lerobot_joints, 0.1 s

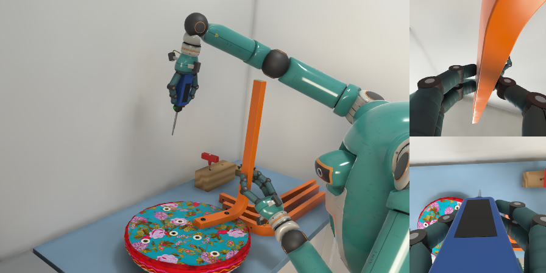R joints 115 40 -70 47 -90 103 -31, 624 -173 406, 18 -6 -98, -47 -88 -4, 36, tips 0 -25 145, 12 28 146, -12 28 146. L joints 23 24 -59 110 -120 -34 43, 376 -75 209, 61 -61 50, 69 72 2, 13, tips 0 23 145, 12 -7 146, -12 -7 144. Torso joints 475. Base. Camera 364 1021 663, 13 -95 -30, -98 -16 7
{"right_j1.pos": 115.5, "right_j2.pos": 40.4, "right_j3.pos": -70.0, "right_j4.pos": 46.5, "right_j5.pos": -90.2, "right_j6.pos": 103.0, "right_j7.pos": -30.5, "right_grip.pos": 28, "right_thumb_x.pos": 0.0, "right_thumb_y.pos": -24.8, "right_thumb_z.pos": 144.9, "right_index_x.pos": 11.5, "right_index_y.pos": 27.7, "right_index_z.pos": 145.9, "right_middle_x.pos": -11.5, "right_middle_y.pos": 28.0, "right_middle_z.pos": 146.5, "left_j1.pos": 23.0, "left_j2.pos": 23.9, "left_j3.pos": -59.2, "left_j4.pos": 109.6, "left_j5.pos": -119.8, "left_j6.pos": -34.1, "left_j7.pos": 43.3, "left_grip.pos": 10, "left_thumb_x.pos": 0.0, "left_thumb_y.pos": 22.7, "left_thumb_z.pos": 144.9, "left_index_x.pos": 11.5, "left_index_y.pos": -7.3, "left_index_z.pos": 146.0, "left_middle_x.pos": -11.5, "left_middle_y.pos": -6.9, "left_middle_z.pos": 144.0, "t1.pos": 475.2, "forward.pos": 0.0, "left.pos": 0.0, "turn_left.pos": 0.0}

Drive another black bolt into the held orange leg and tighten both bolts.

{"right_j1.pos": 112.2, "right_j2.pos": 48.0, "right_j3.pos": -69.9, "right_j4.pos": 54.3, "right_j5.pos": -90.1, "right_j6.pos": 102.9, "right_j7.pos": -20.0, "right_grip.pos": 16, "right_thumb_x.pos": 0.0, "right_thumb_y.pos": 3.8, "right_thumb_z.pos": 132.2, "right_index_x.pos": 11.5, "right_index_y.pos": 4.9, "right_index_z.pos": 138.7, "right_middle_x.pos": -11.5, "right_middle_y.pos": 3.6, "right_middle_z.pos": 138.9, "left_j1.pos": 22.4, "left_j2.pos": 22.2, "left_j3.pos": -58.6, "left_j4.pos": 108.9, "left_j5.pos": -119.5, "left_j6.pos": -33.5, "left_j7.pos": 41.0, "left_grip.pos": 0, "left_thumb_x.pos": 0.0, "left_thumb_y.pos": -4.1, "left_thumb_z.pos": 133.1, "left_index_x.pos": 11.5, "left_index_y.pos": 12.3, "left_index_z.pos": 136.1, "left_middle_x.pos": -11.5, "left_middle_y.pos": 13.7, "left_middle_z.pos": 132.2, "t1.pos": 475.5, "forward.pos": 0.1, "left.pos": 0.0, "turn_left.pos": 0.0}
